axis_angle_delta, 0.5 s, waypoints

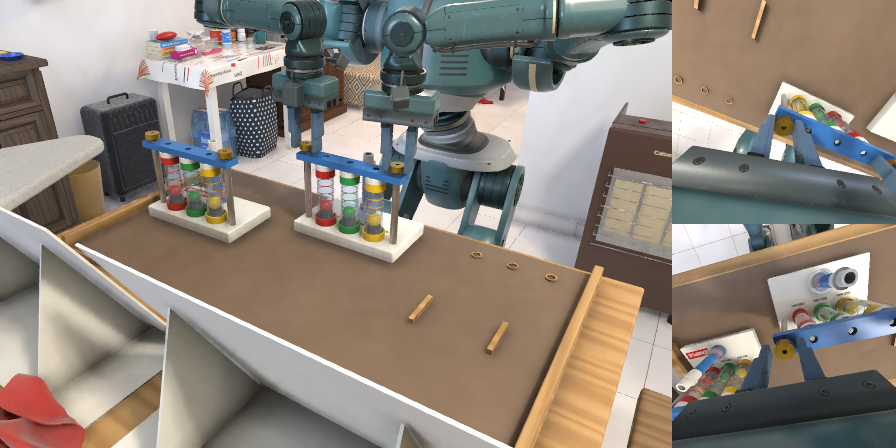R 413 -90 188, 1 0 -100, 0 100 0, 35. L 412 95 189, 0 -1 -100, 21 -98 1, 26. Base. Camera 1152 466 526, -73 -49 -48, -55 83 0

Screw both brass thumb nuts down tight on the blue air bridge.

right position: 0.0 0.0 0.1; rotation: 0.04 -0.31 0.95 0.5; gripper: 0.0
left position: 0.0 0.1 0.0; rotation: 0.81 -0.11 -0.58 0.1; gripper: 0.0
base: 0.0 0.0 0.0
